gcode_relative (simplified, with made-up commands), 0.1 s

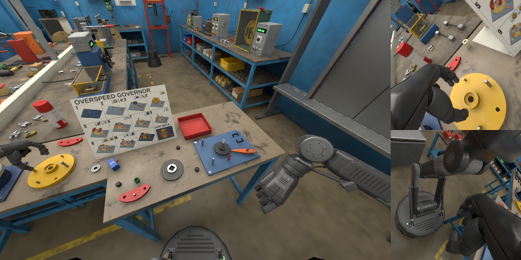R 211 -242 98, 2 2 -100, -65 76 0, 20, tips 16 23 107, 17 71 108, 6 44 74, -10 40 66, -21 39 60. L 370 668 99, 0 0 -100, -100 -5 0, 59, tips 15 -10 125, 23 -84 126, 6 -84 125, -10 -40 66, -22 -39 60. Base. Head 0 45. Camera 71 1 577, 71 0 -71, 0 -100 0

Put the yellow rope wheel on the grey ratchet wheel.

T1 G91 G1 X-0.3 Y0.0 Z0.1 A0.0 B0.0 C0.0 S19.3
T2 G91 G1 X0.4 Y-0.4 Z-12.9 A0.0 B0.0 C0.0 S59.3
